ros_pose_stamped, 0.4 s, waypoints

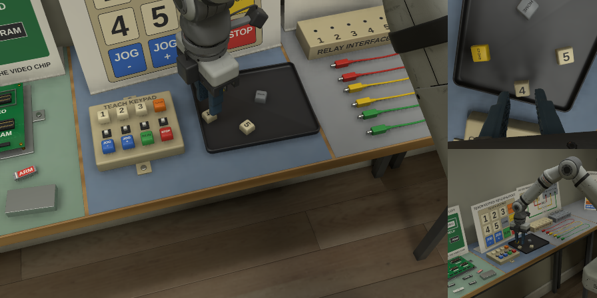R 616 136 50, 0 0 -100, -97 -25 0, 29. Camera 89 281 685, 55 -17 -82, -33 -94 -2
pose: {position: {x: 0.6162, y: 0.1365, z: 0.0500}, orientation: {x: -0.789, y: 0.614, z: 0.002, w: 0.002}}
gripper: {position: 0.0286}

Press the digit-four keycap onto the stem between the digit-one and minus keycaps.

pose: {position: {x: 0.6174, y: 0.1331, z: 0.0461}, orientation: {x: -0.796, y: 0.606, z: 0.001, w: 0.002}}
